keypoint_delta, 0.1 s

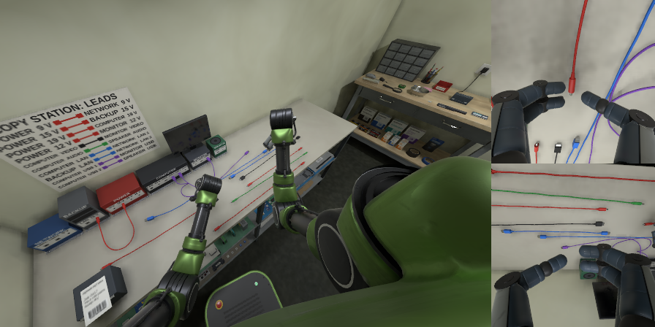R 125 555 581, -22 96 20, -68 -1 -73, 16, tips 0 -17 130, 12 16 131, -12 16 131. L -192 772 409, 0 100 5, -73 -4 68, 21, tips 0 20 129, 12 -19 131, -12 -18 131. Base. Head -24 50. Camera 1661, 0 77 64, 100 0 0

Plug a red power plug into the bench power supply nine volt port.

R500500500497500497503500504t500500500i500500500m500501500 L500532498498500505504500498t500500500i500500500m500500500 B500500500
